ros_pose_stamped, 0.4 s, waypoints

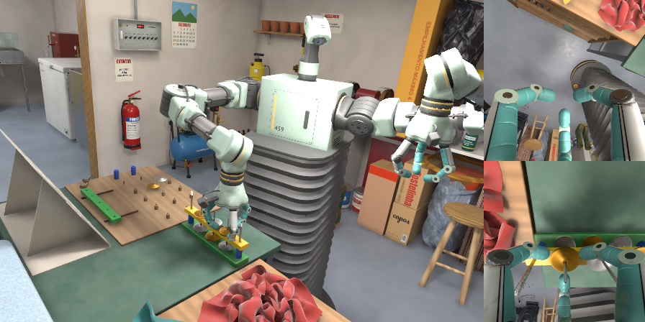R 492 28 892, 0 0 -100, -69 -72 0, 49, tips 0 -33 134, 28 16 134, -28 17 134. L 324 421 1118, 0 0 -100, 64 -77 0, 31, tips 0 23 132, 20 -12 133, -20 -12 133. Base. Camera 1163 464 1410, -80 -49 -36, -54 84 8
right_pose: {position: {x: 0.4919, y: 0.0280, z: 0.8925}, orientation: {x: 0.928, y: -0.374, z: 0.002, w: 0.000}}
right_gripper: {position: 0.0494}
right_thumb: {thumb_x: 0.0000, thumb_y: -0.0327, thumb_z: 0.1339}
right_index: {index_x: 0.0285, index_y: 0.0162, index_z: 0.1335}
right_middle: {middle_x: -0.0281, middle_y: 0.0165, middle_z: 0.1338}
left_pose: {position: {x: 0.3235, y: 0.4214, z: 1.1182}, orientation: {x: -0.941, y: -0.339, z: 0.000, w: 0.002}}
left_gripper: {position: 0.0306}
left_thumb: {thumb_x: 0.0000, thumb_y: 0.0232, thumb_z: 0.1324}
left_index: {index_x: 0.0203, index_y: -0.0116, index_z: 0.1331}
left_middle: {middle_x: -0.0203, middle_y: -0.0116, middle_z: 0.1331}
base: {forward: 0.0000, left: 0.0000, turn_left: 0.000}

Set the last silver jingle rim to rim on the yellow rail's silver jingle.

right_pose: {position: {x: 0.4903, y: 0.0246, z: 0.9540}, orientation: {x: 0.928, y: -0.374, z: 0.002, w: 0.000}}
right_gripper: {position: 0.0496}
right_index: {index_x: 0.0288, index_y: 0.0158, index_z: 0.1336}
right_middle: {middle_x: -0.0283, middle_y: 0.0160, middle_z: 0.1335}
left_pose: {position: {x: 0.3235, y: 0.4215, z: 1.1182}, orientation: {x: -0.941, y: -0.340, z: 0.000, w: 0.002}}
left_gripper: {position: 0.0308}
left_thumb: {thumb_x: 0.0000, thumb_y: 0.0230, thumb_z: 0.1323}
left_middle: {middle_x: -0.0203, middle_y: -0.0116, middle_z: 0.1332}
base: {forward: 0.0000, left: 0.0001, turn_left: 0.000}
